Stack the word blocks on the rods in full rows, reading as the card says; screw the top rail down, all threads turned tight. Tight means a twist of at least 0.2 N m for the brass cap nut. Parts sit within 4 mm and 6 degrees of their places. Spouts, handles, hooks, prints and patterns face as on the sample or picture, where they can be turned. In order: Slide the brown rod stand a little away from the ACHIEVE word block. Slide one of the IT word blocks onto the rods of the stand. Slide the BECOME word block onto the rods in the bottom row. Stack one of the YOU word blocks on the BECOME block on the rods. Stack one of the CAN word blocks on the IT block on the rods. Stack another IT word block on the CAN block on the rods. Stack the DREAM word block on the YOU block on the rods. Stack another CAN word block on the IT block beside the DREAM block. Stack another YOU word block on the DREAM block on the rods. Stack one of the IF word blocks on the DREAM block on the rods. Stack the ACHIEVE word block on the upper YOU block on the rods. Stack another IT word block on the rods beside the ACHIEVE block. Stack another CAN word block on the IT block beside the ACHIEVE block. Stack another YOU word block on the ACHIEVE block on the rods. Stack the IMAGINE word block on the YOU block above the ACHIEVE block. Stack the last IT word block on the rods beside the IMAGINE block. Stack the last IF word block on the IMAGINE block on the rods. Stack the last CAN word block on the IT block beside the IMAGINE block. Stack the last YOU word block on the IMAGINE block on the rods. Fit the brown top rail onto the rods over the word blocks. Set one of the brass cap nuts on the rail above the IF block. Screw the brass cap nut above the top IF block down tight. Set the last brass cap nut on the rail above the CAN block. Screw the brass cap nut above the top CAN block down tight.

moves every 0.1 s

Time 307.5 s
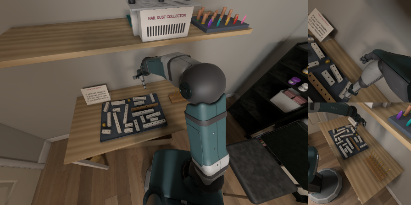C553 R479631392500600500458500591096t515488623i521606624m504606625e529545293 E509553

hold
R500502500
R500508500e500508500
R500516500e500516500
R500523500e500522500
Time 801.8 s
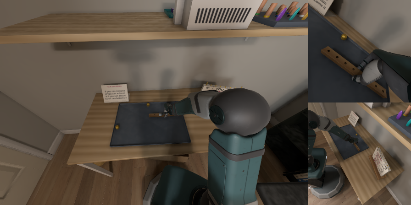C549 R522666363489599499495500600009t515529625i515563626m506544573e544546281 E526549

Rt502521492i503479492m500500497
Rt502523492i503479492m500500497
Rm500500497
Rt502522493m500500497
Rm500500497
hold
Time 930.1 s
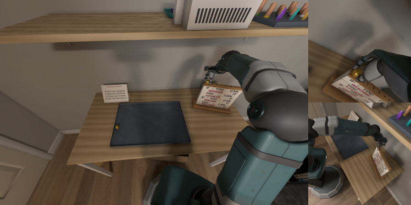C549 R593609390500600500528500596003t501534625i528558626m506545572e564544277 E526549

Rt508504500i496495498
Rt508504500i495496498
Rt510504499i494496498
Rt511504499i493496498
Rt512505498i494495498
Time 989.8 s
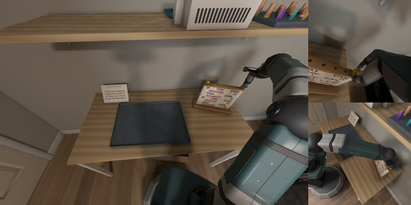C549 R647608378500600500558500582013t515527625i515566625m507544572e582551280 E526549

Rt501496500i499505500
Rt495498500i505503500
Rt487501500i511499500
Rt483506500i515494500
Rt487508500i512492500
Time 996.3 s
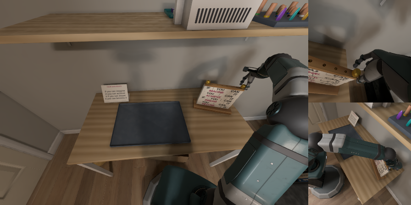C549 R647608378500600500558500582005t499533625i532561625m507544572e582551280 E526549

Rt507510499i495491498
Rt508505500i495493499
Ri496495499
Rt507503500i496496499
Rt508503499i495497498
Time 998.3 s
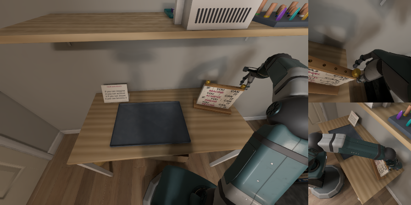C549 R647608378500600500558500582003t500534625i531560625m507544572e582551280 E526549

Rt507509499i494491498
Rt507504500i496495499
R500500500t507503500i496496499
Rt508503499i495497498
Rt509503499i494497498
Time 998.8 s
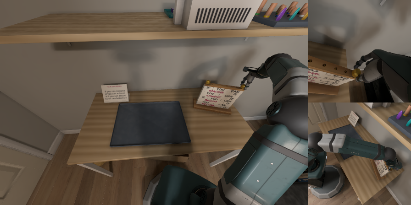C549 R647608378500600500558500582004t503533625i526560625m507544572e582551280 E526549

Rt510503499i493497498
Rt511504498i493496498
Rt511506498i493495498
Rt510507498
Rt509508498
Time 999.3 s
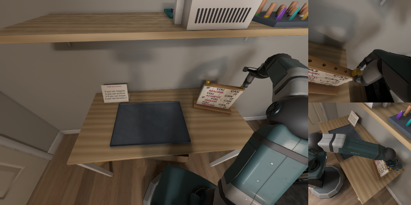C549 R647608378500600500558500582011t513529625i516564625m507544572e582551280 E526549

Rt505499500i499502500
Rt504496500i499505500
Rt501496500i499505500
Rt495498500i505503500
Rt487501500i511499500
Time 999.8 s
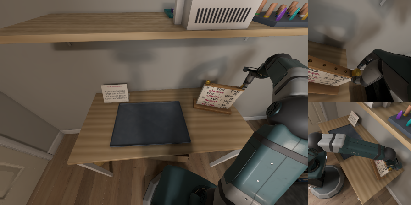C549 R647608378500600500558500582017t513525625i518569625m507544572e582551280 E526549

Rt483506500i515494500
Rt487508500i512492500
Rt495509499i505492499
Rt503509499i498491499
Rt507509499i495491498
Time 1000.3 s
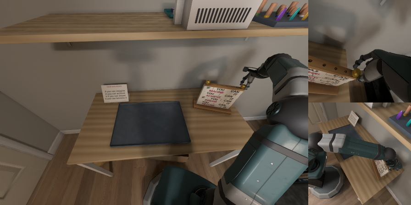C549 R647608378500600500558500582001t500535624i530558625m507544572e582551280 E526549

Rt507505500i495494499
Rt507504500i496496499
Rt508503500i496496499
Rt509503499i495497498
Rt510503499i494497498
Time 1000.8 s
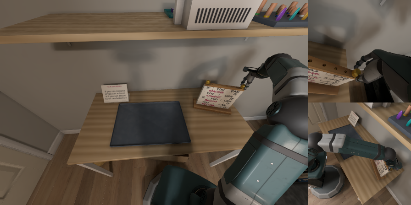C549 R647608378500600500558500582005t504533625i526561625m507544572e582551280 E526549

Rt511504499i493497498
Rt512505498i493496498
Rt511506498i493494498
Rt510507498
Rt505499500i497501500
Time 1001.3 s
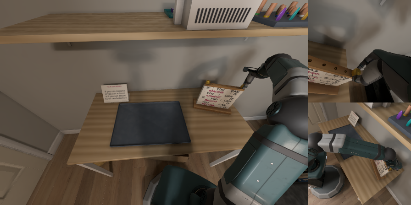C549 R647608378500600500558500582011t514528625i515564625m507544572e582551280 E526549

Rt503497500i499504500
Rt502496500i499505500
Rt498497500i503504500
Rt490500500i509501500
Rt485504500i515496500
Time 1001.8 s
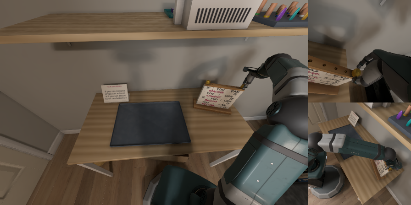C549 R647608378500600500558500582018t513525625i518569625m507544572e582551280 E526549

Rt484508500i514492500
Rt492508499i508492499
Rt500509499i500492499
Rt506509499i495491498
Rt507508499i495492498
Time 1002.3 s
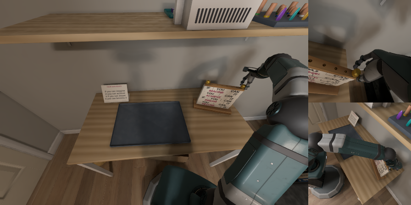C549 R647608378500600500558500582001t501535624i529558625m507544572e582551280 E526549

Rt507504500i496495499
Rt507503500i496496499
Rt508503500i495497499
R500501500t509503499i494497498
Rt511503499i493497498
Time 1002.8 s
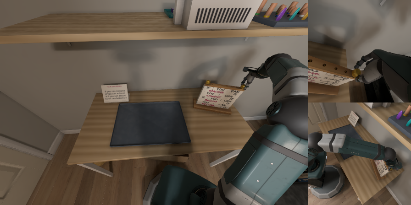C549 R647608378500600500558500582005t504533625i525561625m507544572e582551280 E526549

Rt512504499i493496498
Rt512506498i494495498
Rt510507498i495494498
Rt508508498
Rt504498500i498503500
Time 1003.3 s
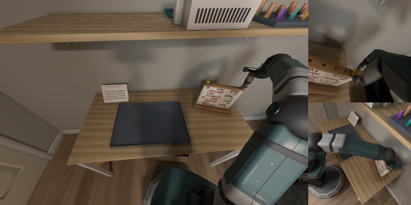C549 R647608378500600500558500582011t514529625i515565625m507544572e582551280 E526549

Rt503495500i499505500
Rt501495500i501505500
Rt494498500i507502500
Rt486503500i513498500
Rt484507500i515493500
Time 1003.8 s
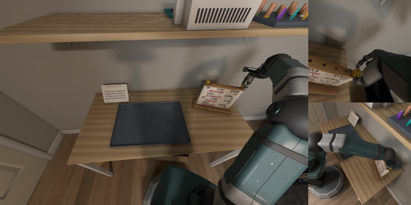C549 R647608378500600500558500582017t510525625i522569625m507544572e582551280 E526549

Rt488509500i510492500
Rt497509499i503492499
Rt504509499i497491498
Rt507509499i494491498
Rt507504500i496495499
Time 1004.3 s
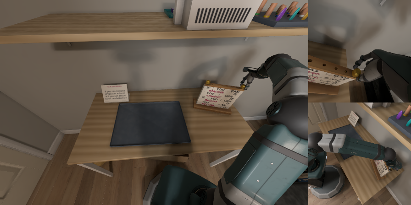C549 R647608378500600500558500582001t501535624i529558625m507544572e582551280 E526549

Ri496496499
Rt508503500i496496499
Rt509503499i494497498
Rt510503499i493497498
Rt512504498i493496498
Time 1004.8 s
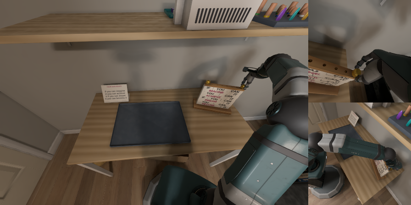C549 R647608378500600500558500582008t506531625i523562625m507544572e582551280 E526549

Rt512505498i494495498
Rt511507498i495494498
Rt509508498
Rt505499500i497502500
Rt503496500i498505500
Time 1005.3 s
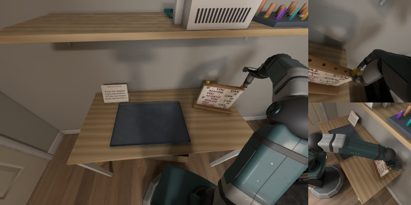C549 R647609378500600500558500582012t515528625i515565625m507544572e582551280 E526549

Rt502496500i499505500
Rt497497500i504503500
Rt489501500i511499500
Rt484505500i515495500
Rt485508500i513493500
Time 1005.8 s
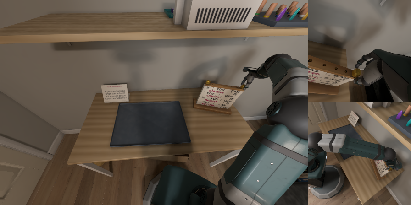C549 R647608378500600500558500582014t503527625i528566625m507544572e582551280 E526549

Rt493509499i506492499
Rt501510499i499492499
Rt507510499i495491498
Rt508505500
Ri496495499
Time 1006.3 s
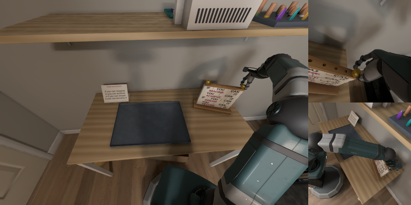C549 R647608378500600500558500582001t502535624i529559625m507544572e582551280 E526549

Rt507503500i495496499
Rt508503499i494497498
Rt510503499i494497498
Rt511504499i493496498
Rt512505498i494496498
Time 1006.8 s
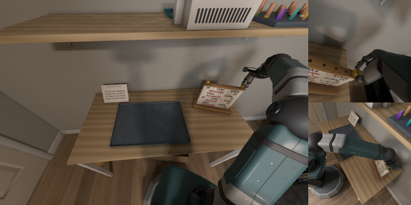C549 R647608378500600500558500582009t507530625i521563625m507544572e582551280 E526549

Rt511506498i494495498
Rt510507498
Rt506500500i497501500
Rt504497500i498503500
Rt503496500i499505500
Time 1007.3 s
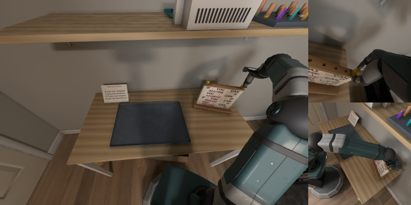C549 R647608378500600500558500582014t516527625i515567625m507544572e582551280 E526549

Rt499497500i501504500
Rt492499500i508501500
Rt485503500i513497500
Rt484507500i515493500
Rt490508500i510492500
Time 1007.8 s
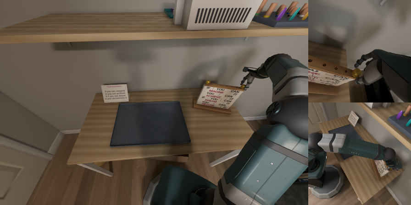C549 R647608378500600500558500582012t500528625i530565625m507544572e582551280 E526549

Rt498509499i502492499
Rt505510499i496491498
Rt507509499i494491498
Rt507504500i496495499
Rt507503500i496496499
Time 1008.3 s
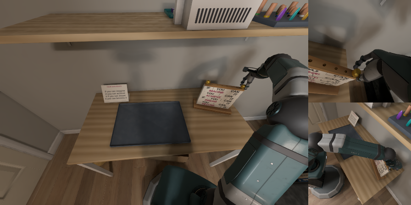C549 R647608378500600500558500582001t501535625i528559625m507544572e582551280 E526549

Rt508503499i495497498
Rt509503499i494497498
Rt510503499i493497498
Rt511504498i493496498
Rt512506498i494495498
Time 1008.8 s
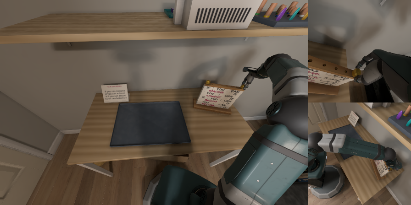C549 R647608378500600500558500582010t508529625i520564625m507544572e582551280 E526549

Rt511507498i495494498
hold
Rt505499500i498502500
Rt503496500i499505500
Rt501496500
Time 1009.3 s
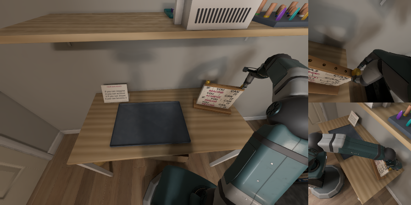C549 R647608378500600500558500582015t516526625i515567625m507544572e582551280 E526549

Rt495498500i505503500
Rt488501500i512499500
Rt484506500i516494500
Rt487508500i512492500
Rt495509500i505492500
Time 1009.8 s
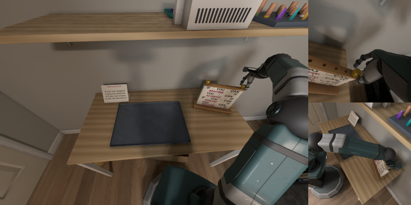C549 R647608378500600500558500582009t499530625i532563625m507544572e582551280 E526549

Rt503509499i498492499
Rt507510499i495491498
Rt507505499i495494498
hold
Rt507503499i495496498
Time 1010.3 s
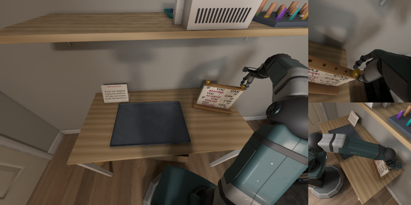C549 R647609378500600500558500582002t502534624i528559625m507544572e582551280 E526549

Rt508503499i494497498
Rt510503499i493497498
Rt511504499i493497498
Rt511505498i493496498
Rt511507498i494494498
